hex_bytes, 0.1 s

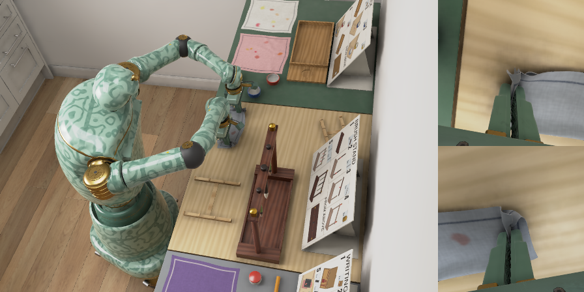R -153 1603 1239, 7 100 -2, -26 0 -97, 3. L -100 1605 1408, 7 100 -2, -25 0 -97, 4. Base. Camera 1627, -9 79 60, 99 12 0

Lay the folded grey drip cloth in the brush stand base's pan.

80880E8128077F87FED6180A7FE816800800800FFF800800800
